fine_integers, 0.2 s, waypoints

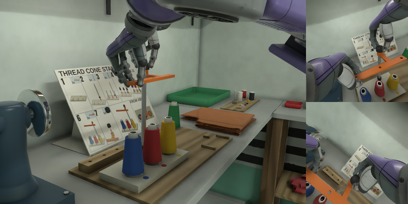R 511 97 300, 1 0 -100, 99 14 1, 21, tips 12 28 124, 25 63 125, 6 65 125, -10 42 57. L 451 219 269, 1 -31 -95, -100 -1 0, 15, tips 15 -31 124, 24 -61 125, 7 -61 125, -10 -43 56. Base. Camera 41 734 360, 55 -81 -21, -82 -57 1
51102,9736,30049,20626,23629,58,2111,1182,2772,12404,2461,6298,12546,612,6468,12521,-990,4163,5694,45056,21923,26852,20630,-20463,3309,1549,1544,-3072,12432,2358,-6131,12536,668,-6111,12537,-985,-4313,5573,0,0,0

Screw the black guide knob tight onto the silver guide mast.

51017,9621,30149,22319,22034,52,615,1782,4672,11804,2261,5298,12146,612,5468,12121,-991,4226,5611,45011,21869,26681,20636,-20451,3291,75,1644,-4124,12135,2289,-5670,12405,621,-5487,12293,-983,-4316,5565,-9,-8,-2
